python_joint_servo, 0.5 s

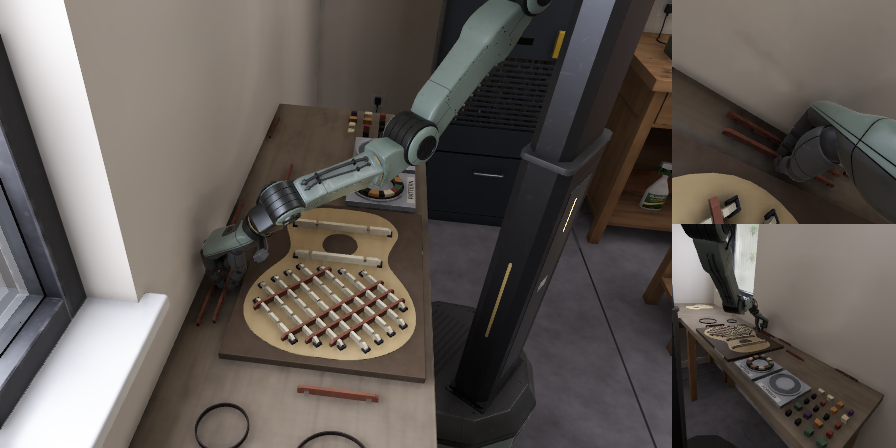R joints -80 39 51 -31 -68 57, 294 692 19, 1 0 -100, 88 48 1, 0, tips 19 46 148, 22 66 150, 8 53 86, -14 48 76. Torso joints 723. Base. Camera -423 1206 865, 50 -61 -61, -75 -66 5
arm.servo_j([-1.389, 0.679, 0.893, -0.538, -1.182, 0.998])
arm.gripper.move(0.000)
arm.move_thumb(0.019, 0.046, 0.148)
arm.move_index(0.022, 0.066, 0.150)
arm.move_middle(0.008, 0.053, 0.086)
arm.move_ring(-0.014, 0.048, 0.076)
torso.move(0.723)
base.move(0.000, 0.000, 0.000)

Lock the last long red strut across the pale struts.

arm.servo_j([-1.389, 0.673, 0.956, -0.524, -1.232, 0.962])
arm.move_thumb(0.020, 0.053, 0.146)
arm.move_index(0.023, 0.059, 0.147)
arm.move_middle(0.008, 0.053, 0.078)
arm.move_ring(-0.014, 0.049, 0.070)
